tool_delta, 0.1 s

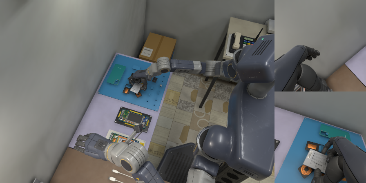R 43 1176 794, -13 95 -27, -87 3 50, 27, tips 16 18 107, 17 76 108, 6 44 64, -10 42 58, -22 42 52. L -119 871 319, -23 97 12, 85 26 -46, 96, tips 15 12 123, 21 -106 124, 4 -106 125, -12 -107 122, -28 -104 102. Base. Camera 2029, 3 84 55, 100 -4 0

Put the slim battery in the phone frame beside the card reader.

R531483511515500460485t500504500i500496499m500500500r500500500l500500500 L500500500 B500500500
